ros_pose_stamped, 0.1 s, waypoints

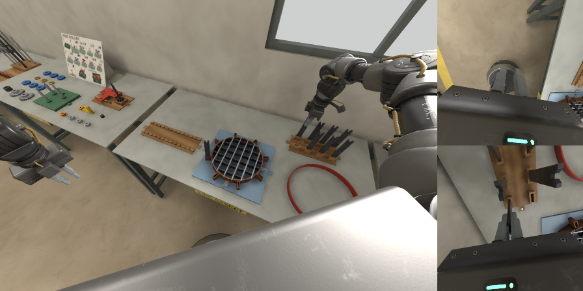R 548 -602 137, 0 0 -100, -78 63 0, 6. L 462 400 223, 0 0 -100, 59 -81 0, 18. Base. Head -15 53. Camera 122 -19 693, 58 -16 -80, -26 -97 0
right_pose: {position: {x: 0.5476, y: -0.6016, z: 0.1371}, orientation: {x: -0.430, y: 0.903, z: 0.002, w: 0.001}}
right_gripper: {position: 0.0057}
left_pose: {position: {x: 0.4619, y: 0.3996, z: 0.2229}, orientation: {x: 0.951, y: 0.310, z: -0.001, w: 0.001}}
left_gripper: {position: 0.0176}
base: {forward: 0.0000, left: 0.0000, turn_left: 0.000}
head: {pan: -0.262, tilt: 0.925}

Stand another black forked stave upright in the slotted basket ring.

right_pose: {position: {x: 0.5479, y: -0.6013, z: 0.1613}, orientation: {x: -0.430, y: 0.903, z: 0.003, w: 0.000}}
right_gripper: {position: 0.0000}
left_pose: {position: {x: 0.4619, y: 0.3997, z: 0.2229}, orientation: {x: 0.951, y: 0.310, z: -0.001, w: 0.001}}
